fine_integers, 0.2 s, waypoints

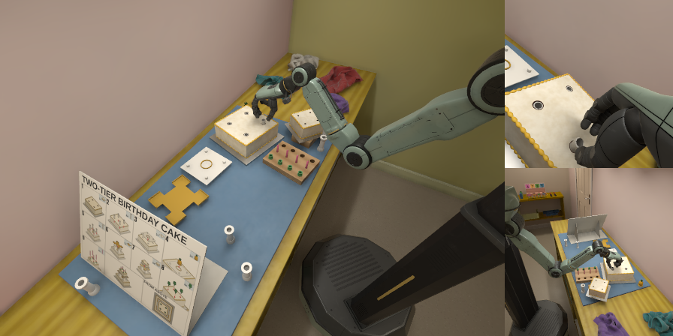R 629 308 145, 8 6 -100, 76 64 10, 29, tips 19 32 149, 31 80 150, 8 80 150, -13 48 79. Base. Camera -168 654 790, 62 -23 -75, -35 -94 -1
62910,30843,14466,13096,27977,1317,2918,1916,3189,14888,3063,7996,15030,790,8038,14977,-1336,4840,7942,0,0,0

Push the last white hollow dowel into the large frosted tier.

63556,31440,14898,12972,27696,2249,2911,1910,3202,14888,3072,8058,15007,780,8109,14957,-1334,4841,7955,1,0,3
